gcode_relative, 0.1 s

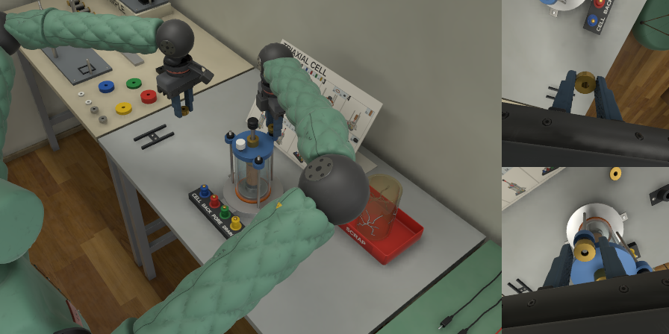R 827 113 227, 0 -1 -100, -30 -95 1, 37. L 647 264 292, 0 0 -100, -100 -8 0, 27. Base. Camera 82 -666 1151, 46 54 -71, 76 -65 -1

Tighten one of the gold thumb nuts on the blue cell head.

T1 G91 G1 X-0.1 Y-0.3 Z0.1 A0.0 B0.0 C11.8 S36.7
T2 G91 G1 X0.0 Y0.0 Z0.0 A0.0 B0.0 C0.0 S17.1
